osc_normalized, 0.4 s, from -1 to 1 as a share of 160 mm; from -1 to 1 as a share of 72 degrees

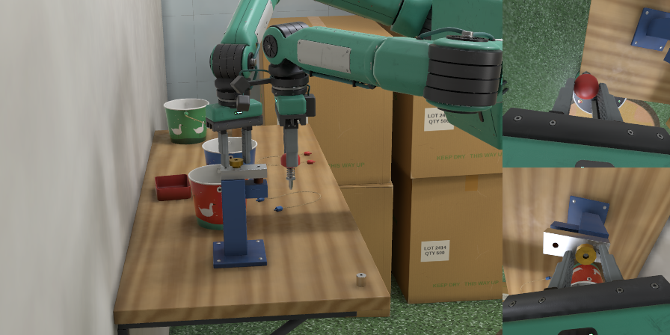R 619 -89 224, 0 0 -100, 98 19 0, 38. L 562 142 292, -1 0 -100, -18 -98 0, 34. Base. Camera 942 1497 734, -21 -93 -31, -97 23 -3

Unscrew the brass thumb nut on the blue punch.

[0.000, 0.000, 0.000, 0.000, 0.000, -0.002, 1.00, 0.000, 0.000, 0.000, 0.000, 0.000, 0.000, 0.55, 0.000, 0.000, 0.000]
